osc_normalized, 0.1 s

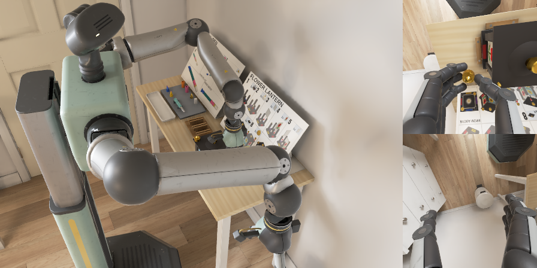R 413 -531 355, 0 0 -100, 0 100 0, 126, tips 0 -75 145, 23 74 147, 0 74 147, -23 74 147. L 494 12 154, 0 -1 -100, -1 100 -1, 20, tips 0 17 145, 23 -14 145, 0 -21 148, -23 -12 145. Base. Camera 135 -968 1209, 18 72 -67, 97 -24 0

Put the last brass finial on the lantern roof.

[0.000, 0.000, 0.000, 0.000, 0.000, 0.000, -1.00, 0.000, 0.000, 0.000, 0.000, 0.000, 0.000, 0.000, 0.000, 0.000, 0.000, 0.000, 0.000, 0.016, 0.061, 0.045, 0.002, -0.002, 0.304, 0.91, 0.000, 0.000, 0.000, 0.000, -0.006, 0.004, 0.000, -0.006, 0.003, 0.000, 0.000, 0.000, 0.000, 0.000, 0.000]
